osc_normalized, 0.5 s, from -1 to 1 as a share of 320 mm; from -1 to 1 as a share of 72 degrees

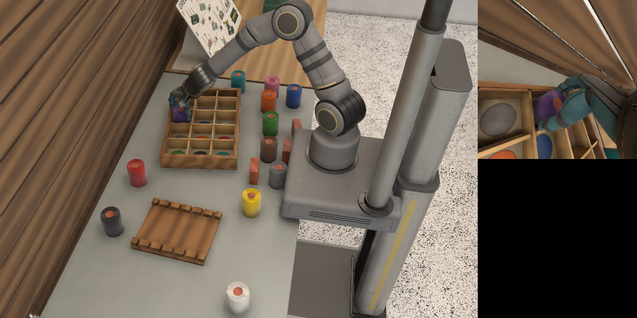R 541 -141 870, 1 -1 -100, 80 -60 2, 63, tips 12 1 105, 18 77 106, 3 77 106. Base. Camera 138 1010 1878, 13 -69 -71, -98 -18 0

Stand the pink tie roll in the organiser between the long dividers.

[-0.077, -0.095, 0.132, 0.000, -0.001, -0.021, -0.58, 0.000, 0.000, 0.000, 0.000, 0.000, 0.000, 0.000, 0.000, 0.000, 0.000, 0.000, 0.000]
